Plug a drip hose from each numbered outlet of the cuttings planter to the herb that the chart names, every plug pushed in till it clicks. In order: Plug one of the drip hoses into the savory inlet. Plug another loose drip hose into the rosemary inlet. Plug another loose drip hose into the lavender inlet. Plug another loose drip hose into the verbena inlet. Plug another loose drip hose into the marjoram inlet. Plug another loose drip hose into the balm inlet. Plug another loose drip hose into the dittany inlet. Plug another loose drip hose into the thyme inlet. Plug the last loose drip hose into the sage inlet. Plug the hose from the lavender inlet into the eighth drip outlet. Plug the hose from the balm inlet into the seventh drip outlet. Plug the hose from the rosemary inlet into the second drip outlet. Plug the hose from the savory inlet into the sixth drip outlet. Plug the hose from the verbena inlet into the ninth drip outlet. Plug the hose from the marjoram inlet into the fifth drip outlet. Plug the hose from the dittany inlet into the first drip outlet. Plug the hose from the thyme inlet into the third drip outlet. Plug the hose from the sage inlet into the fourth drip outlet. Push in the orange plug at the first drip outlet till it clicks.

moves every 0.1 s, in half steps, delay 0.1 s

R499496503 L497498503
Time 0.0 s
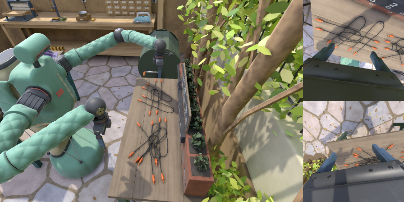C543 R438684375500600500501500600110e339650300 L513680516500600500499500400110e427643609

R499492503 L499492503
R496482501e510482503 L499482503e508492486
R496468501e510466503 L496468501e508478488
R497456503e510454503 L496456501e508466488
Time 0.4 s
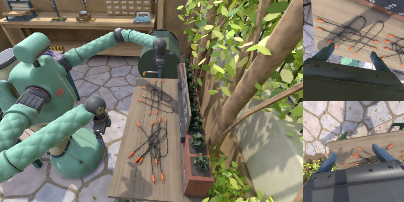C543 R438680375500600500501500600110e339647300 L513676516500600500499500400110e427639609

R497446503e512448504 L497448503e508460486
R499442503e512448504 L497442503e507458485
R498450501e510452505 L498450501e508464486
R498458501e510454503 L498458501e510468486
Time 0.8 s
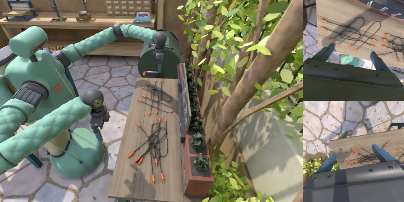C543 R438670375500600500501500600110e339637300 L512666516500600500499500400110e427629609

R499454503e510452503 L499456503e508464486
R497456503e512454504 L497456503e508464488
R497454503e510452503 L497456503e508464488
R497452503e510450505 L497452503e510462486
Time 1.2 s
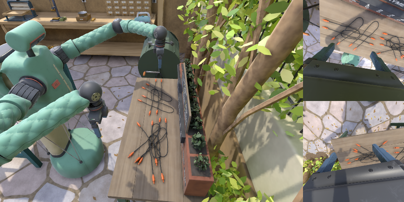C543 R438661375500600500501500600110e339628300 L513657517500600500499500400110e427620609

R497454503e510452505 L496454501e510464486
R498456501e510454505 L498456501e510466486
R498456501e510454505 L499458503e510466486
R499466503e510458503 L497466503e508472488
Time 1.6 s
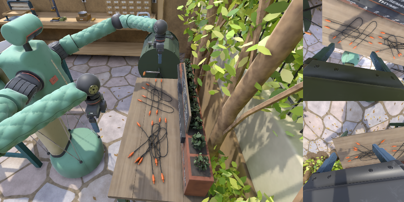C543 R438651375500600500501500600110e339619300 L513647516500600500499500400110e427611609

R497480503e510468503 L497482503e509484490
hold
hold
hold
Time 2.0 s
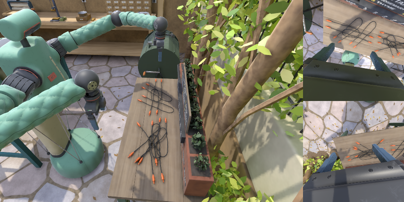C543 R438650375500600500501500600110e339616300 L513646517500600500500500400110e427608609

hold
L496494501
B501498499
B504491498
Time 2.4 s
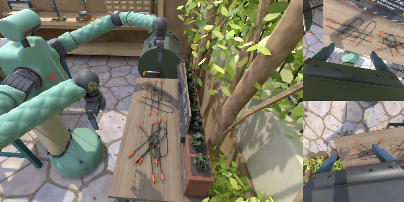C543 R438649375500600500501500600110e339616299 L513645516500600500499500400110e427608609

B508481496
B512472494
B516463492
B518456491
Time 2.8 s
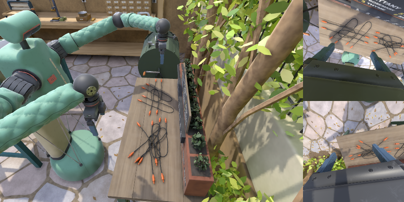C543 R441649361500600500502500600110e340616287 L518646501500600500498500400110e434608594

B519453490
B520451489
B521451489
B519454490
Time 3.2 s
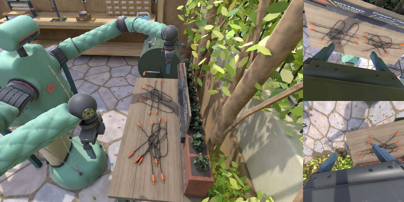C543 R445650335500600500505500600110e342616265 L526645472500600500495500400110e446608569

B517460491
B514467493
B511475495
B506485497
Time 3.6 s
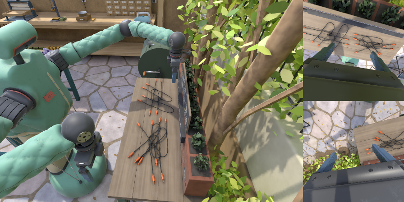C543 R448650317500600500508500600110e344615250 L532646453500600501493501400110e453608553

hold
hold
hold
hold
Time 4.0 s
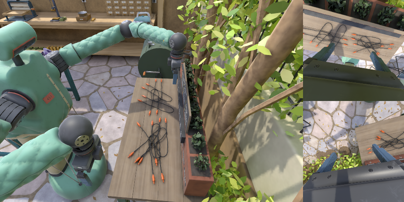C543 R448649317500600500508500600110e344615248 L532645452500600500492500400110e453608551

hold
hold
hold
hold
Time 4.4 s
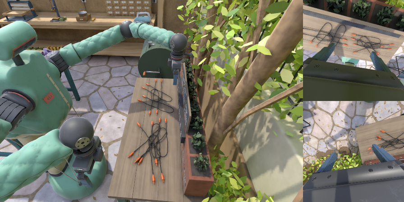C543 R448650316500600500508500600110e343616248 L533646451500600500492500400110e454608550

hold
hold
R498486518501510502500 L481500513
R499474537500524504500 L461502527
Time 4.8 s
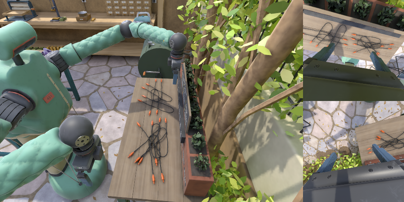C543 R448649317499600500511500599110e344615248 L531646453500600500492500400110e453608552

R498454565500540506500 L435504550499500498500
R499438588503554507500e558422536 L415506564
R500428604503562509500e560410542 L401506573499500498500
R501424611506568511500e560410548 L394508576499500498500
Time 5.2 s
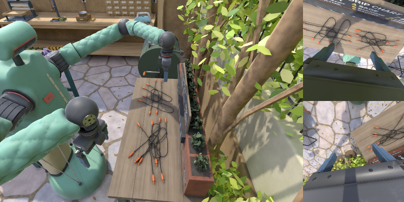C543 R448637334494600503546500589110e354600255 L515647464502600500492500400110e444610570

R500428609508570510500e552418549 L396510575499500498500
R501430606509572507500e544420550 L397510573
R503434606511574507500e540426549 L399512574500500500500
R501440606513574506500e541446542 L400520580499500498500
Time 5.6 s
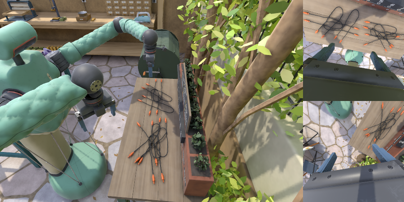C543 R449623357492599513585500552110e361582264 L493650480504600500492500400110e430613589

R500450604512572504500e541464536 L407530588
R501458600513572501500e530460536 L416536591500500500500
R502462597513574501500e519448540 L425544592500500500500
R502468591513572500500e520456537 L432550592499500498500
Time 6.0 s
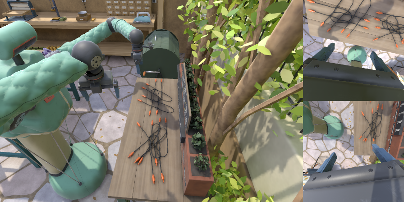C543 R449613379500597524600500501110e365573272 L475658498506600499492500400110e411621608

R503472593514572497500e526466535 L436556596
R501474589513570495500e519460540 L441556593
R503476588512574493500e523456545 L439558593502500499500
R500476587512572491500e522448554 L440556591501500497500
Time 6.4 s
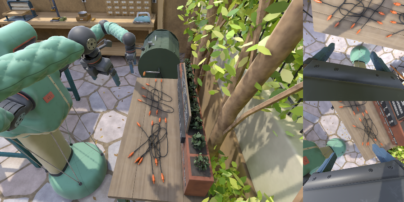C543 R450608399517595528586499449110e368563281 L462671519507600499492500400110e388632623

R500476587512572491500e526444563 L441554588
R500476585509572490500e532442574 L445550582499500498500
R502478587507572489500e537436587 L458538565
R502476587507572489500e538432601 L471526543
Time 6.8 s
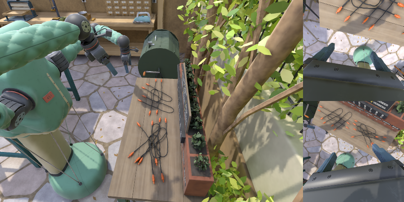C543 R451603418537591519548499412110e372549296 L451682537509600498492499400110e364641632

R504476584506572487500e541436611 L485512518
R504478580504568488500e536436621 L495502504502498499500
R501482561503552490500e521444609
R496486542502538493500e520464582
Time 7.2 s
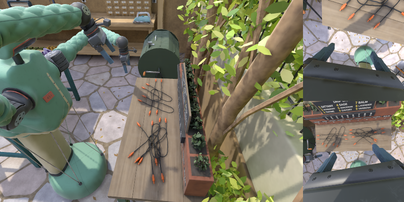C543 R452599436549587500502500400110e377536319 L449684540509600499493500400110e360642633

R494492519500520496500e520488544
L496494495
hold
R498496494
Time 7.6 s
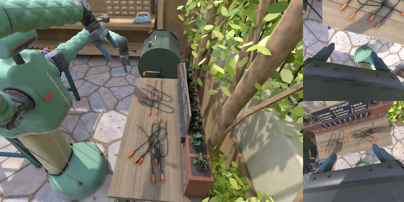C543 R452599438550586496493500400110e378534323 L449684539509600499493500400110e360642633

hold
hold
R496496500 L497496499
R495494498 L497494497
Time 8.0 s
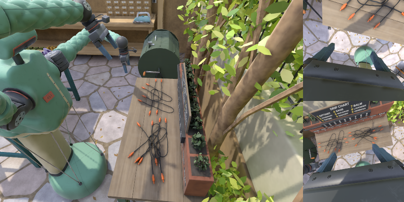C543 R452598439550587496493500400110e378534324 L449684540509600499493500400110e360642633

L497494497
hold
hold
hold
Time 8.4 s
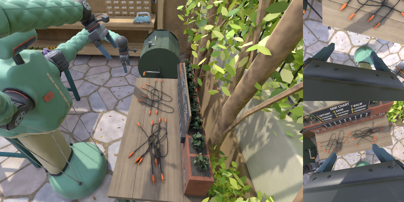C543 R452598438550587496493500400110e378534323 L449684539509600499493500400110e360642633

hold
L496498495498500501500
L497498491494498502500
L496498484492496501500
L494498479488492502500
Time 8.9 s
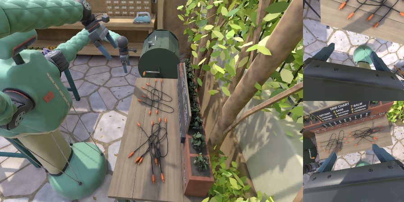C543 R452598439550587496493500400110e378534323 L449684538508600496494496400110e360642633

L493500470482490504500
L494498466479488506500
L494496460477486506500
L494494455473482508500
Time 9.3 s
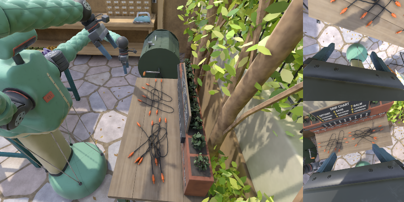C543 R452598439550587496493500400110e378534323 L448684531505598482504481402110e360642633

L493490452467478510500
L493486447464476513500
L495480442461472515500
L499474439458468518500
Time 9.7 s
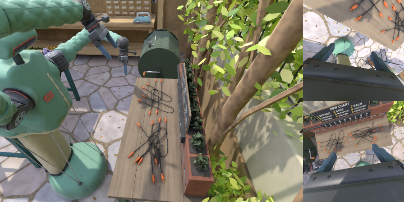C543 R452598439550587496493500400110e378534323 L447682520502591458524459412110e359643633

L501466440455466523500
L506460440452462526500
L511452443451460529500
L519444448449456534500
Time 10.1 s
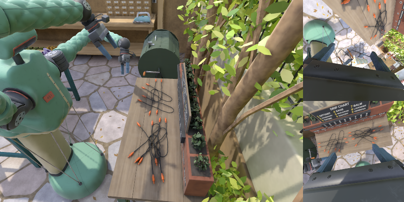C543 R452598439550587496493500400110e378534323 L449674507502571430555441441110e357643633

L526438456446454539500
L535434463443450542500
L546430474445448546500
L556432490442448551500
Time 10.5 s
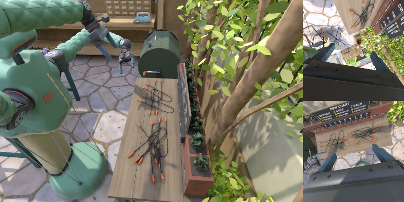C543 R452598439550587496493500400110e378534323 L457661500514541410586450490110e356644633

L565434503440446556500
L575440519439444559500
L583448535438444562500
L586462553436444564500
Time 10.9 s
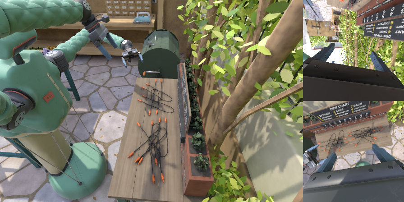C543 R452598439550587496493500400110e378534323 L473649504540511409591498540110e354645634

L587478568436444569500
L588496581436442569500
L583514591436440569500
L571528599441440565500
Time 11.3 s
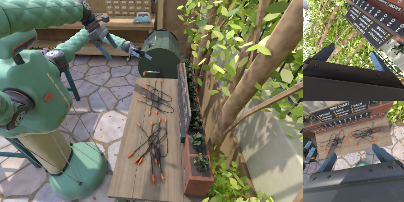C543 R452598439550587496493500400110e378534323 L492649521573501431553563557110e351645634

L551530598457442552500
L532530591473444542500
L511528570477452541500e496504501
L497532550463454550500e503504501
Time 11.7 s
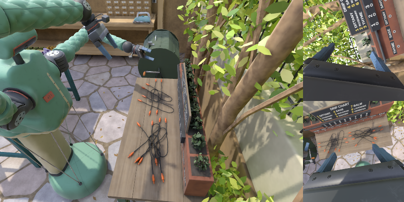C543 R452598439550587496493500400110e378534323 L500656540591516462505587549110e348645635

R497498497 L490534529446454556500
L484534514439454555500
L479538506442456549500
L473538502445458548500
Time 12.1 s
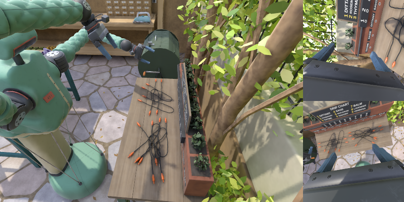C543 R452598438550587496493500400110e378535323 L497665545589540481459591502110e350645634

L466536500447456547500
L461536498451456546500
L455534493457456546500
L450532491461456544500e522492496
